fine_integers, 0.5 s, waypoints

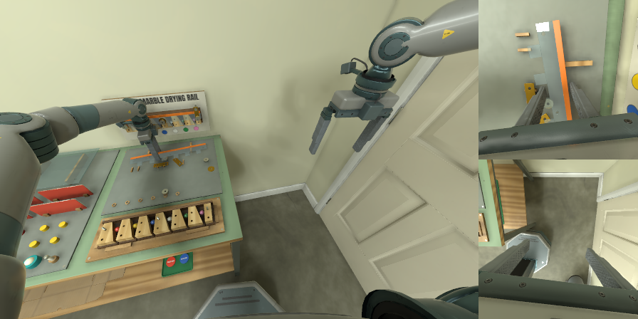R 475 -322 277, 0 0 -100, 0 -100 0, 128. L 761 371 24, 0 0 -100, 97 23 0, 54. Base. Camera 137 -6 597, 69 -5 -72, -7 -100 0
47460,-32157,27702,-31405,-5,34,12800,76091,37097,2438,19474,24640,-13,5405,0,0,0

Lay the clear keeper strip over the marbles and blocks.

47443,-32161,27706,-31410,-4,19,12800,76112,37106,2435,19471,24637,0,3310,6,-1,3
